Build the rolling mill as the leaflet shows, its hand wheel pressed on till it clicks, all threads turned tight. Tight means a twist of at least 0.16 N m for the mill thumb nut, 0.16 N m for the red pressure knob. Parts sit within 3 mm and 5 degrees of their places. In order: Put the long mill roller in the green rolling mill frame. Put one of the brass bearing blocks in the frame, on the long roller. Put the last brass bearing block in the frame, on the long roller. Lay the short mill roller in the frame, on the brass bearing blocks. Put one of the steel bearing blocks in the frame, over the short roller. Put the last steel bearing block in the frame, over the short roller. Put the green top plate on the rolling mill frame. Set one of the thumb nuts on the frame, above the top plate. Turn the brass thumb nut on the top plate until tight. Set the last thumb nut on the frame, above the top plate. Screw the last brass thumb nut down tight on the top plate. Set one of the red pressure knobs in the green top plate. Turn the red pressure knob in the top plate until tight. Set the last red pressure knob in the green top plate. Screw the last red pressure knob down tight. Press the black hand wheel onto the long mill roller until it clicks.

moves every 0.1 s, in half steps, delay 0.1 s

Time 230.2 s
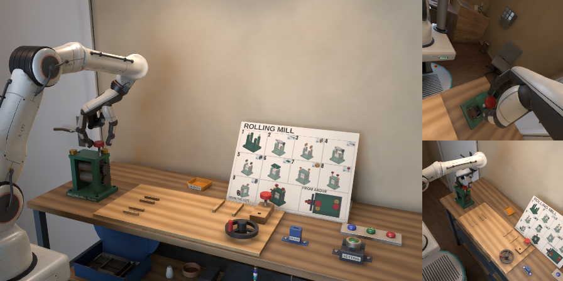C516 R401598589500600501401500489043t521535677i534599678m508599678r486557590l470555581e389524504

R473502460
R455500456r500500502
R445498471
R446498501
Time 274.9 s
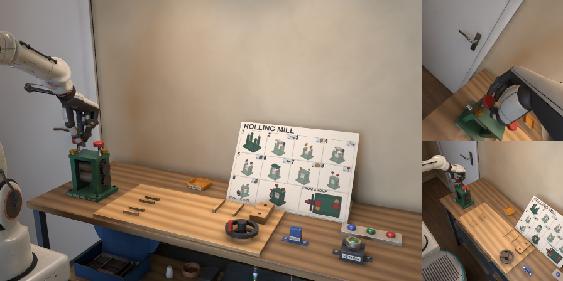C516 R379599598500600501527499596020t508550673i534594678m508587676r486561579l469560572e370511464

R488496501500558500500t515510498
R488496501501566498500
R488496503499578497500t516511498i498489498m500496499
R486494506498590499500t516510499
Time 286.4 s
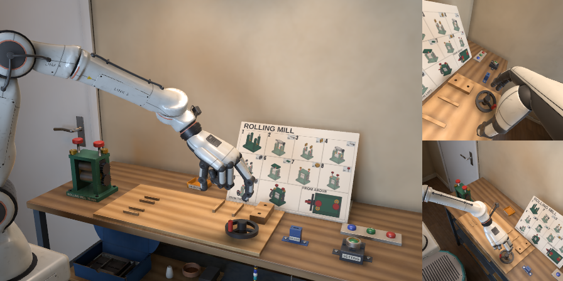C516 R514616517508598516590500457116t521498677i534635679m509634678r486557593l470556585e391515473

R544548472
R523538484
R510528494
R501516498
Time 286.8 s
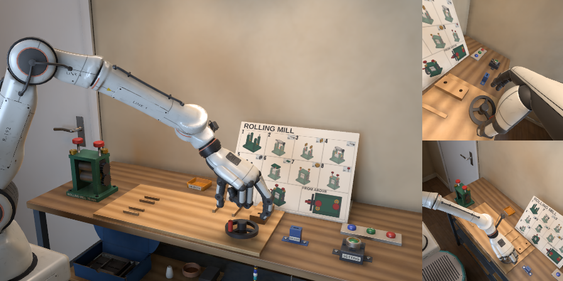C516 R524626510506598516591501459116t521498677i534635679m509634678r486557593l470556585e401518475

hold
hold
hold
hold
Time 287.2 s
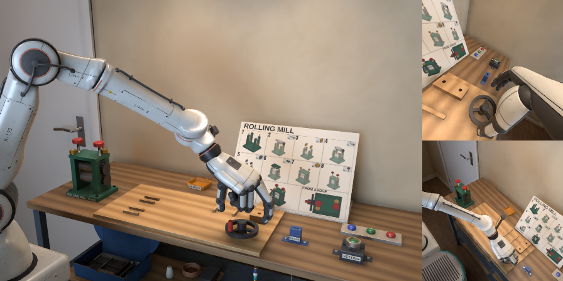C516 R525628510507598516591500458116t521498677i534635679m509634678r486557593l470556585e402518475

hold
R497498501
hold
R497498501
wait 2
R497508501500498500500
R496520505500496500500
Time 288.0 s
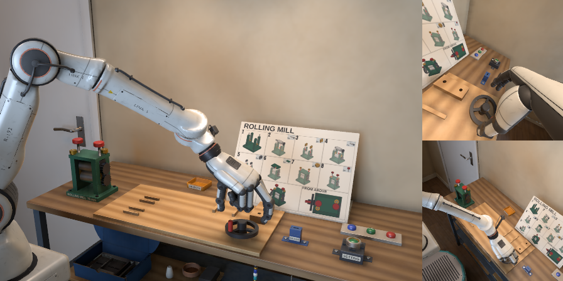C516 R525628510507598516591500458116t521498677i534635679m509634678r486557593l470556585e402518475

R494534504500494500500
R496540503
R497538501
R497532501501500498500t501501500m500498500
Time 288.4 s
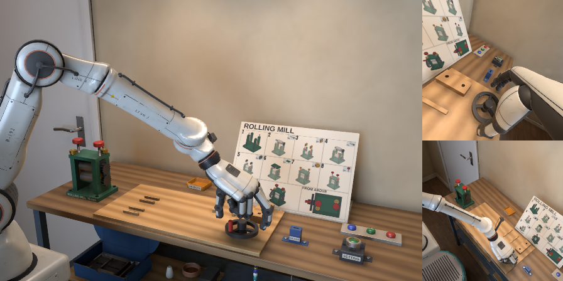C516 R524635511507598516592500461116t521498677i534635679m509634678r486557593l470556585e405520476

R498522499t501504500i500498500m500495500
R498514499
R498504499t500503500i500498500
Rt500502500i500498500
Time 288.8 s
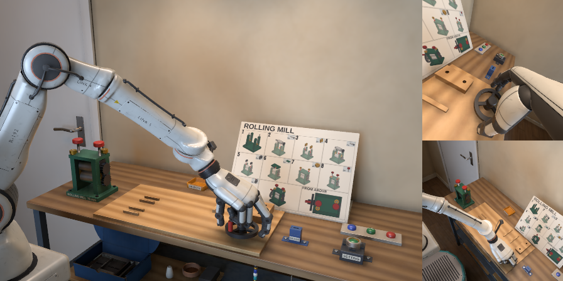C516 R524640511507598516592500461110t522501677i534633679m509630678r486557593l470556585e407521477

R498498499
Rt500503500i500498500m500497500
Rt500503500i500498500m500495500
Rt500503500i500498500
Rt500503500i500498500m500495500
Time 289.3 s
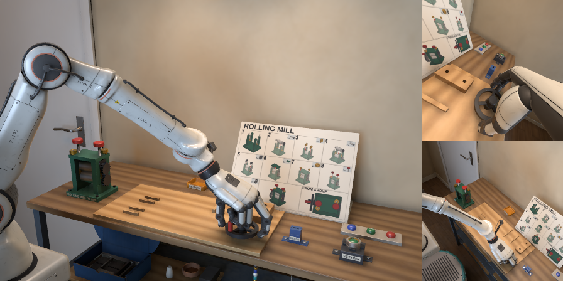C516 R524641511507598516592500461103t522505677i534631679m509627678r486557593l470556585e407521477

Rt500503500i500497500m500495500
Rt500503500m500495500
Rt500498500i500498500m500500499
Ri500497500
Rm500501500
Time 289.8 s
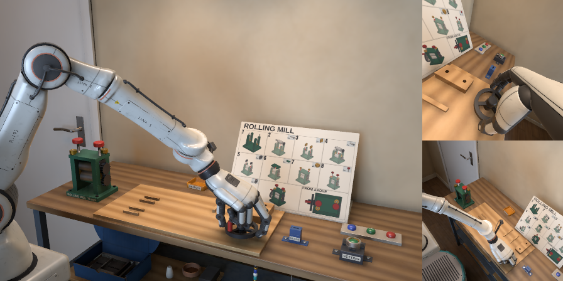C516 R524641511507598516592500461098t522506677i534627679m509623678r486557593l470556585e407521477

Ri500497499
Rt500499499i500497499
Rt500499500i500496500
Ri500494500
Ri500494500
Ri500501500
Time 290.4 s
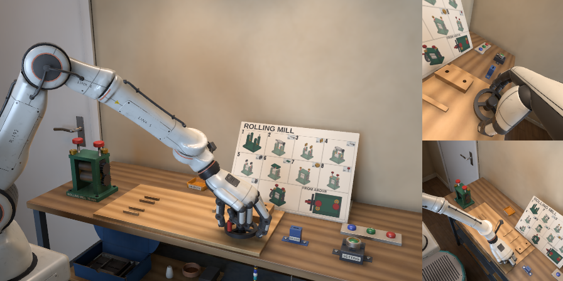C516 R524641511507598516592500461097t522503677i534620678m509624678r486557593l470556585e407521477

Rt500519500i499494500m500492499r500500499l501500498
Rt502537498i499485499m500483497r500500496l501500496
Rt503549494i498476498m500478496
Rt503546494i498475498r500500496l501501496
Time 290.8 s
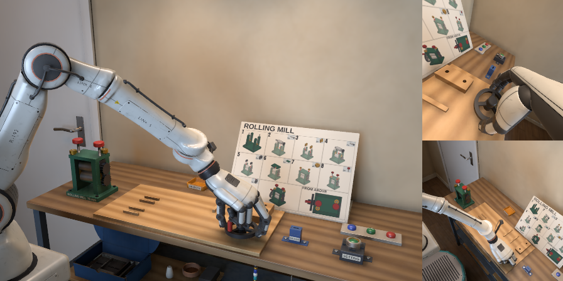C516 R524641511507598516592500461091t521508677i534620678m509621678r486557591l470556582e407521477

Rt503548493i498473497m499476496r500500496l501501496
Ri498473497r499500496
Rr499501496l500501497
Rr499501496l500501497
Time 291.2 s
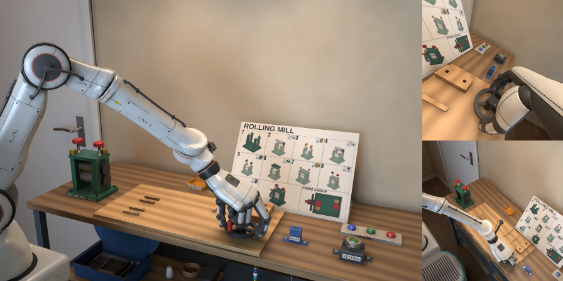C516 R524641511507598516592500461090t522508677i534619678m508620678r486557586l470557578e407521477

R498496499
R498482499r500501496l500501497
R496466500
R488450503
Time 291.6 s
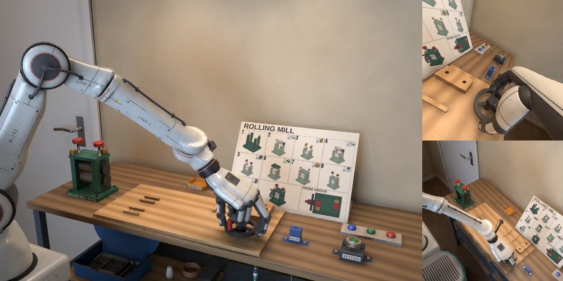C516 R524638511507598516592500461090t522508677i534619678m508620678r486558582l469558574e407521477

R472444508498498499500r500502498l500501498
R443446517497496496500
R416450526496492494500
R395454534494488490500
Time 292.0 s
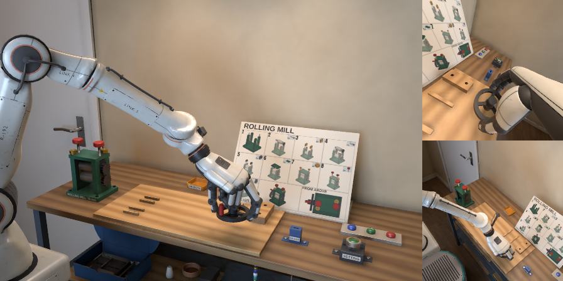C516 R516627514509598515593497463090t522508677i534619678m508620678r486560579l469559572e397516475

R382460539488482488500
R379466539485478484500
R376470540483474481500
R375472542480472482500
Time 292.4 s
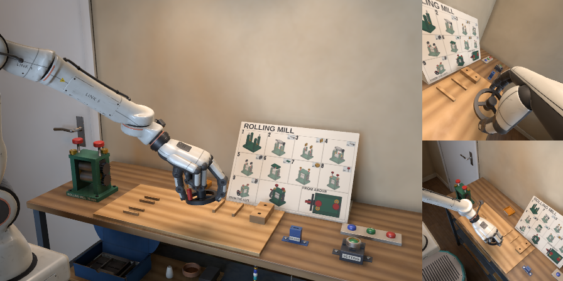C516 R491619522520598508596482477090t522508677i534619678m508620678r486560579l469559572e376512467

R375474542477470482500
R379478539476470484500
R381480540476472484500
R388482539477474487500
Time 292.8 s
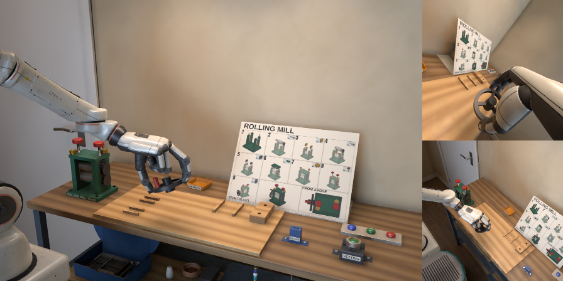C516 R465613531536593497593464501090t522508677i534619678m508620678r486560579l469559572e363512454

R389484538477476489500
R391486537475476488500
R389486538474476490500
R386488538471476491500
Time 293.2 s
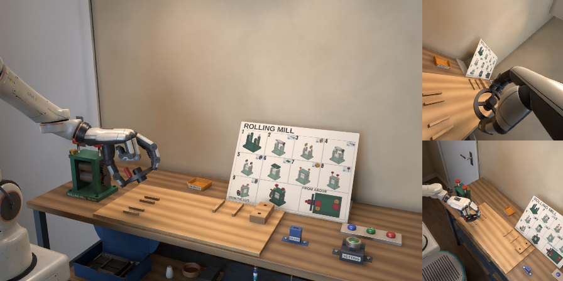C516 R442608538549587489586455525090t522508677i534619678m508619678r486560579l469559572e366513446

R385490540469476490500
R383492541469478490500
R380492542468478489500
R375494542465478490500
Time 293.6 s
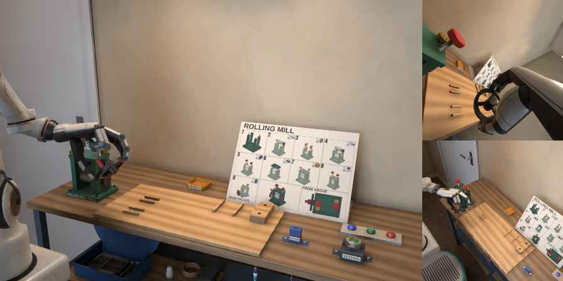C516 R417605547560577480575454548090t522508677i534619678m508619678r486560579l469559572e371512453

R374496540464480492500
R374500540464482492500
R374504540462482491500
R376508540462482491500
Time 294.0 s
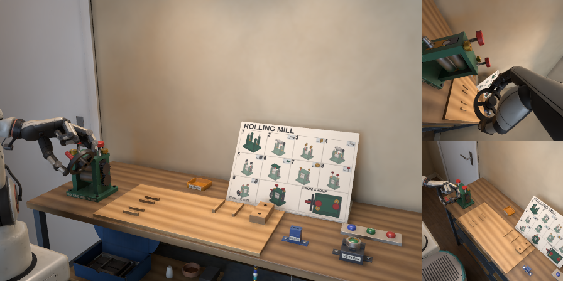C516 R390604555571565471562463570090t522508677i534619678m508619678r486560579l469559572e366512470

R374512540461484493500
R378518541461486493500
R380524547461486493500
R387532555461488493500
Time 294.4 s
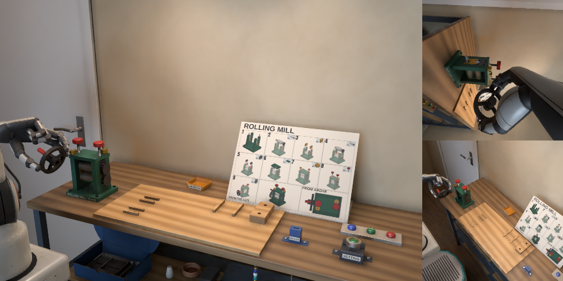C516 R363606564579549464550481584090t522508677i534619678m508619678r486560579l469559572e352517487

R398540569461490494500t501548493m501478496r499501500
R419550581461490494500
R448558595461490494500
R480564601465492494500
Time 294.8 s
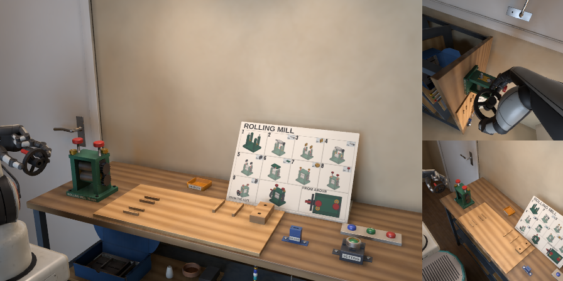C516 R343614580585532458543505590090t521508677i534619678m509620678r485561579l469559572e334531505

R508568604470494497500
R527568602477494498500
R536562591483496498500
R538550569491496500500
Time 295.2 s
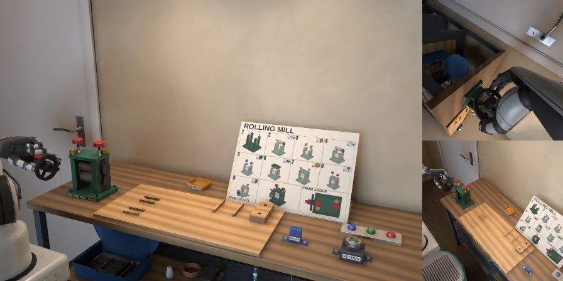C516 R345628601587519454541523588090t521508677i535619678m510620678r485561579l469559572e328552524

R541538549497496501500t503548492
R539522525
R530510508
R518502495
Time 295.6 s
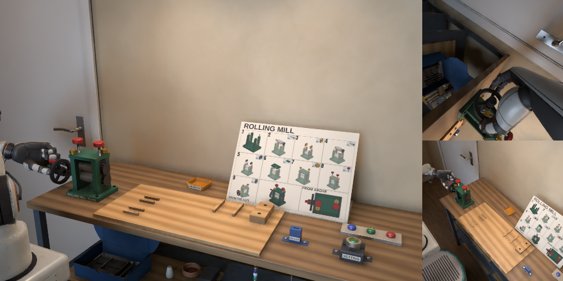C516 R353635611587517454541526588090t521508677i535619678m510620678r485561579l469559572e330562532

R512498493500498500500
R509498495t504548493i497473497m499477495
R506498496
hold
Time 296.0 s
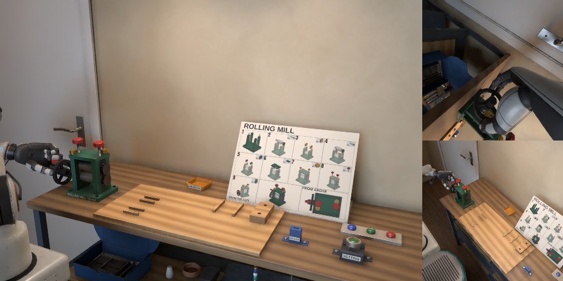C516 R355635610588517455540526588090t521508677i534619678m509620678r485561579l469559572e331560532

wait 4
R502498496
hold
R502496496
R502496496
hold
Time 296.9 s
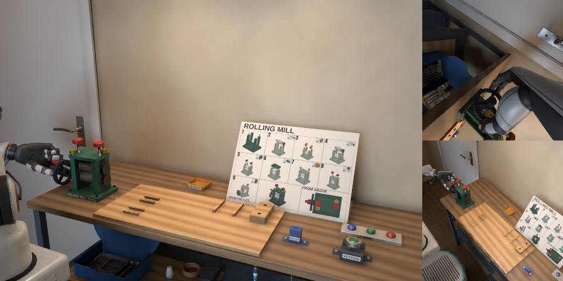C516 R355635610588517455540526588090t522508677i534619678m509620678r485561579l469559572e331559531

hold
R509496495
R517494493
R525494490
R527496486
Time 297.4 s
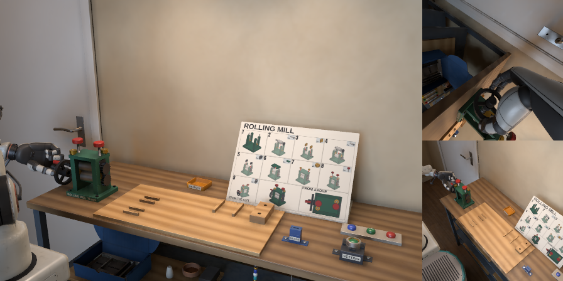C516 R357635609588517455540526588090t522508677i534619678m509620678r485561579l469559572e332558531

R521498488
R515498492
R510498494
hold
